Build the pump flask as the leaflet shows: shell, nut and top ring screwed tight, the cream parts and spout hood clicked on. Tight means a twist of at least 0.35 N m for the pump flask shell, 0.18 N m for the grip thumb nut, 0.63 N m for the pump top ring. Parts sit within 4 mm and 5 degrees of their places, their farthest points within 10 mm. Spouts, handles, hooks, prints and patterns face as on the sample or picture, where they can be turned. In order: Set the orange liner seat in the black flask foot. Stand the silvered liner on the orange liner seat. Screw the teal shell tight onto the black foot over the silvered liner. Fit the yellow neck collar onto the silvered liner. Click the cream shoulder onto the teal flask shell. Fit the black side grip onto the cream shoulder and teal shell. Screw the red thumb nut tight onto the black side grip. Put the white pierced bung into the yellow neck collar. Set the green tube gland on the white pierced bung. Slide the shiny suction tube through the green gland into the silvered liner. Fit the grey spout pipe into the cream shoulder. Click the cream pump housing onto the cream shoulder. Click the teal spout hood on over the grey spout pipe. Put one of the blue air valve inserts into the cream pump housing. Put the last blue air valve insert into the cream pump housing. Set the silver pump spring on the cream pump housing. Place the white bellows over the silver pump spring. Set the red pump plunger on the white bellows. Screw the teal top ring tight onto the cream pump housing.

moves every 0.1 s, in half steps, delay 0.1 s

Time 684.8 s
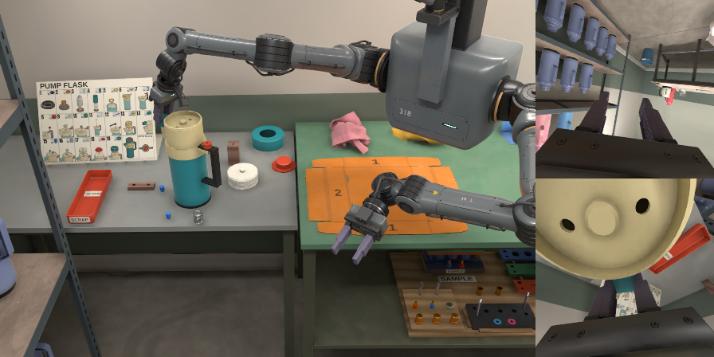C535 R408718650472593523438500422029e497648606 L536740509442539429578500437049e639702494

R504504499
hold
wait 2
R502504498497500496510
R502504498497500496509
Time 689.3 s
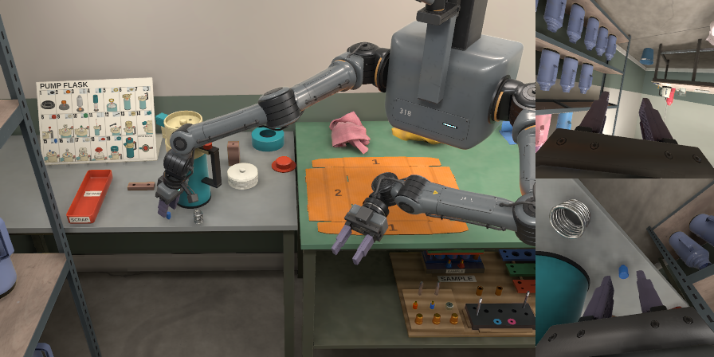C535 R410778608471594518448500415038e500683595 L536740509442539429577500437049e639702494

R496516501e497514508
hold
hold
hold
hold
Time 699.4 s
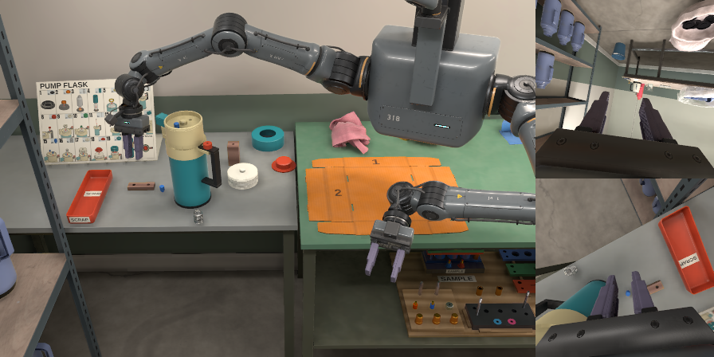C535 R386738626493596473405502531024e465650639 L555740491462539416591500459049e659703503

R467562572472496511500
R487572569475498509500
R511580560479500509500
R541582539485500508500
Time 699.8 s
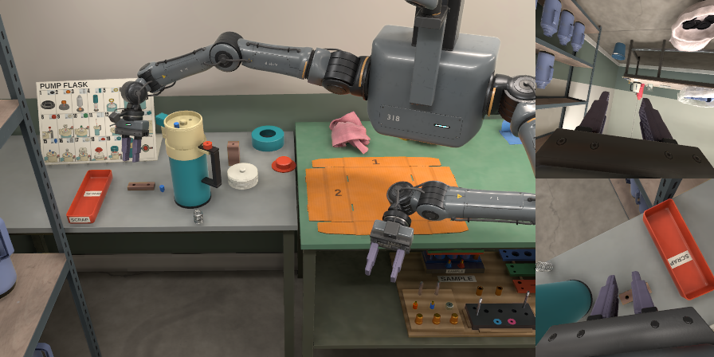C535 R381754642487588455404501529024e465671659 L555740491462539416591500459049e659703503

R566576520491500505500
R571564509496500501500
R566550502
R550536500
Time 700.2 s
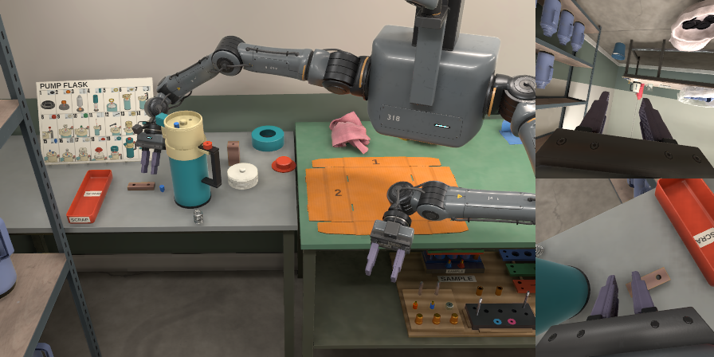C535 R395769646485585449404500529024e465668657 L555740491462539416591500459049e658703503

R532524498
R514510500
R504502500
hold
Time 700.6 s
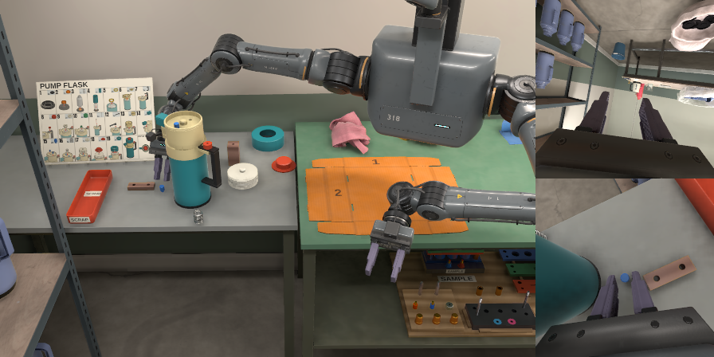C535 R401774646485585449404500529024e464667655 L555740491462539416591500459049e658703503

hold
R499512492
R496524485
R496528483
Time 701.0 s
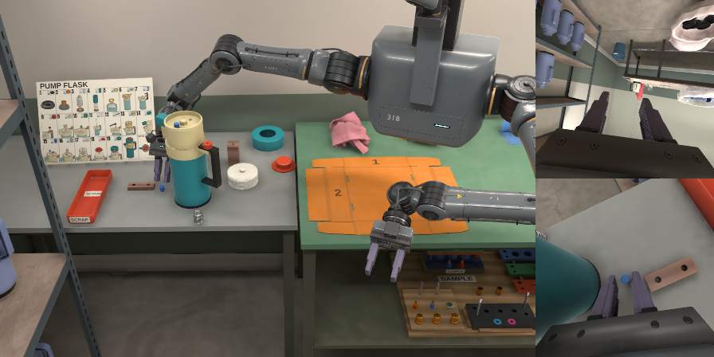C535 R401776644485585449404500528024e464669656 L555740491462539416591500459049e658703503

R496524485
R497512492
hold
hold
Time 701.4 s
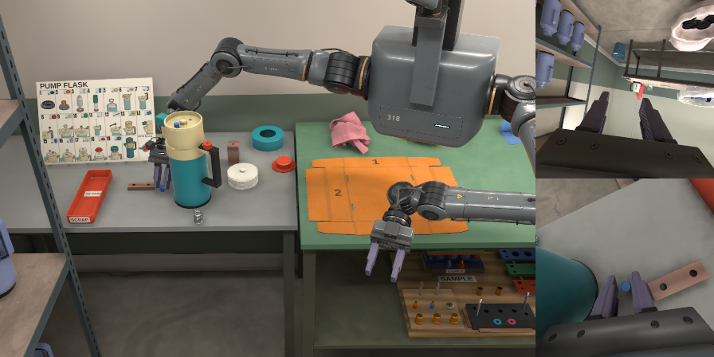C535 R400780642485585449404500528024e464670657 L555740491462539416591500459049e658703503

hold
R500500500500500500486
hold
hold
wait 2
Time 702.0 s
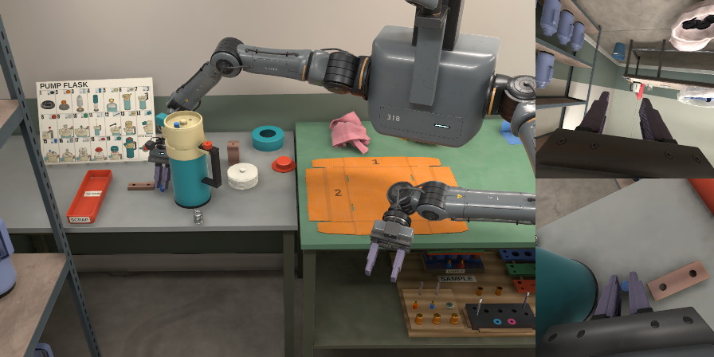C535 R400780642485585449404500528015e464670657 L555740491462539416591500459049e658703503

hold
R500498500
R498486502
R495470505
R484452514
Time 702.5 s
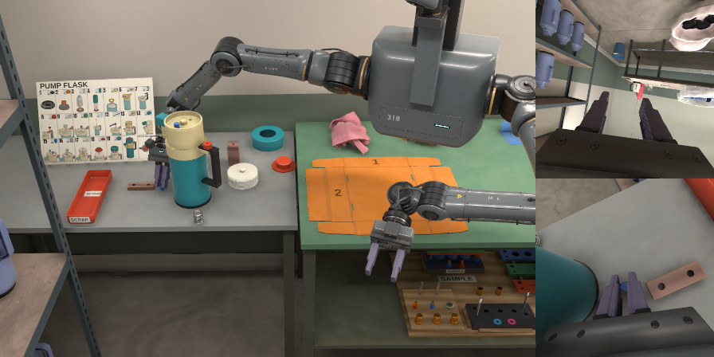C535 R400776643485585449404500529014e464669655 L555740491462539416591500459049e659703503

R471436525
R459422535
R455412541
R457406537
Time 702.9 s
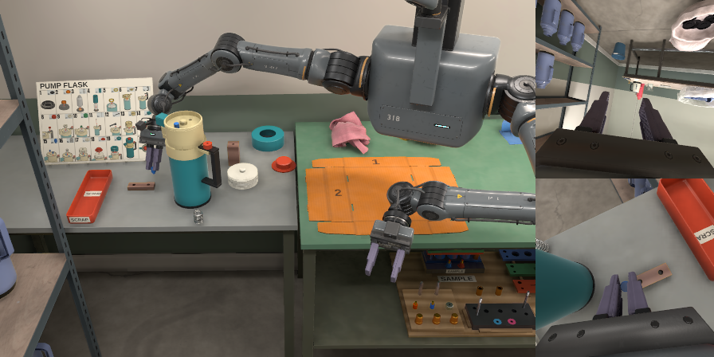C535 R391759650485585449404500528014e465668659 L555740491462539416591500459049e659703503

R464402530498502500500
R474398517498504500500e510506532
R483394504500506500500e508476515
R491390489500508500500e504426486
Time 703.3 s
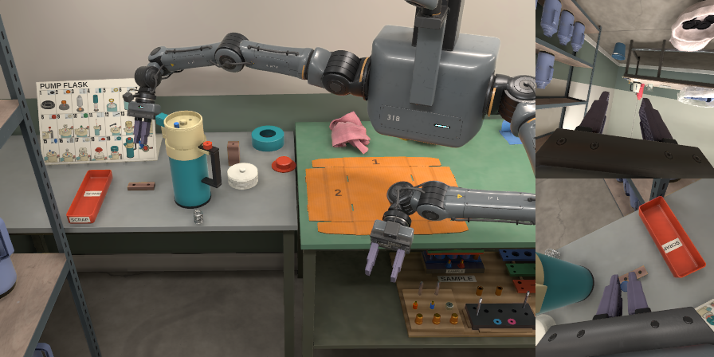C535 R385736654483585449405500531014e468668665 L556740491462539416591500459049e659703503

R503394478500508500500e507392463
R516396468500510500500e511380443
R529404459500510498500e525376433
R548414458500512498500e536376418
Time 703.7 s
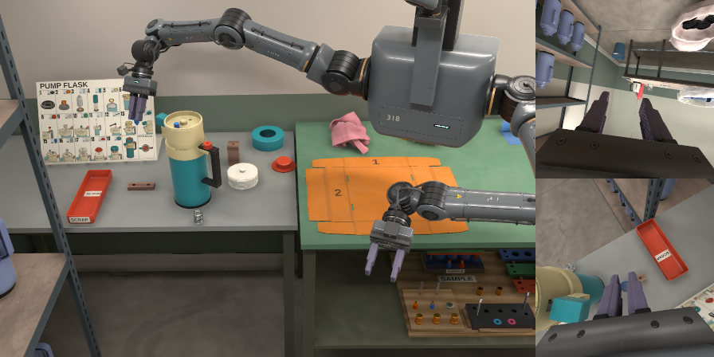C535 R388713648479585451408500538014e471642654 L555740491462539416591500459049e658703503

R565428460500516500500e550382409
R583452468500518500500e561396411
R598476476500518498500e563416415
R605500485500518498500
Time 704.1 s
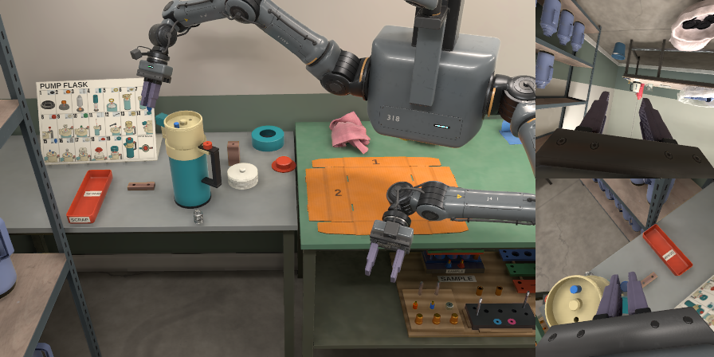C535 R406701640472585454414499551014e484618633 L555740491462539416591500459049e659703503

R604516491500516498500
R593524497500514498500
R576524501500512498500
R554518501498508498500
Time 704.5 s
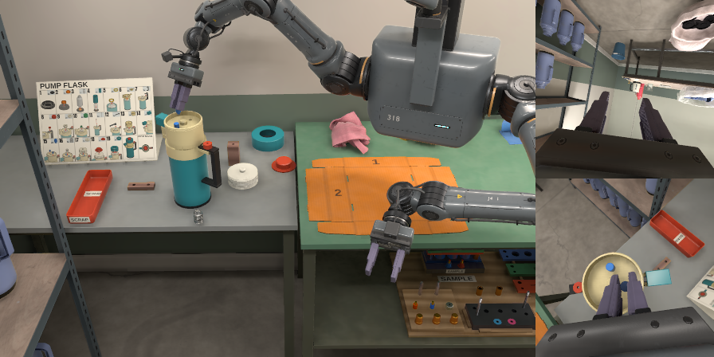C535 R426705639467585458420499560014e492612619 L555740491462539416591500459049e659703503

R534512500500504498500
R516506500500502498500
hold
hold
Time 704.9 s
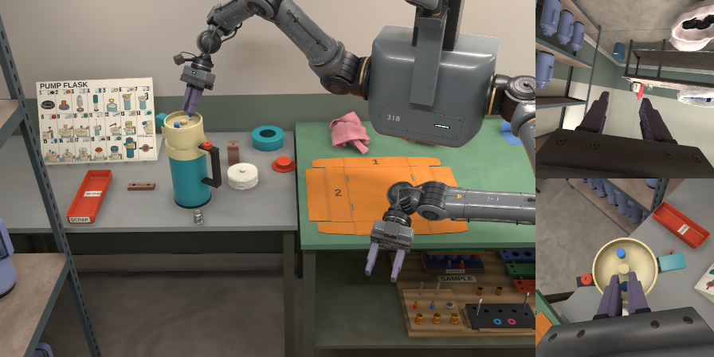C535 R431707639467585458422500562014e493612617 L555740491462539416591500459049e659703503

hold
hold
R500510500500496500500
R498518500500492500500
R498524500
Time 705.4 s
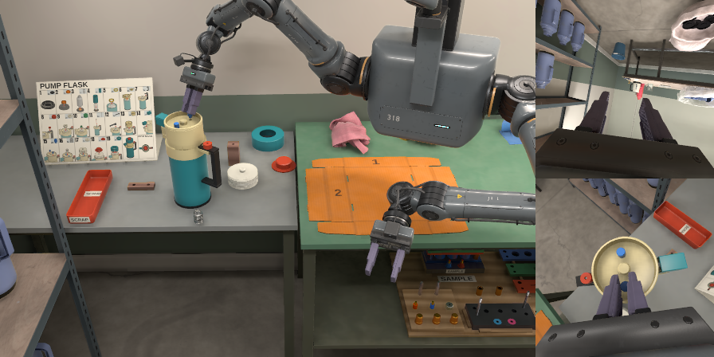C535 R431709639468585457420500560014e491613618 L555740491462539416591500459049e659703503

R502526498
R506524497
R506526497
R506522497
